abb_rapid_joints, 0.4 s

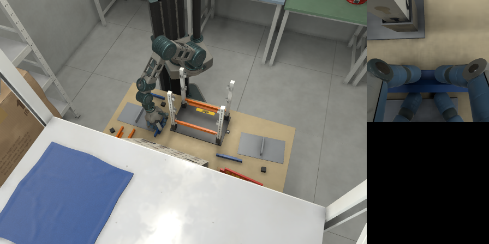R joints -8 77 40 107 -15 38 29, 422 -285 25, 16 16 -97, 2 -99 -16, 32, tips 0 -25 158, 25 0 158, 0 25 157, -25 0 157. Torso joints 588. Base. Camera 1327 -415 1481, -51 16 -85, 36 93 -4
MoveAbsJ [-8.0,76.9,40.1,106.6,-15.1,37.7,29.2], vmax, fine, tool0;
g_MoveTo 31.6;
Set_thumb [0.0,-25.5,157.8];
Set_index [25.3,0.0,157.5];
Set_middle [0.0,25.1,157.2];
Set_ring [-24.9,0.0,157.3];
Set_torso [588.3];
Set_base [0.0,0.0,0.0];

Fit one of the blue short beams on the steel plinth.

g_MoveTo 5.0;
Set_thumb [0.0,-15.4,157.6];
Set_index [16.6,0.0,157.5];
Set_middle [0.0,17.8,157.3];
Set_ring [-16.4,0.0,157.4];
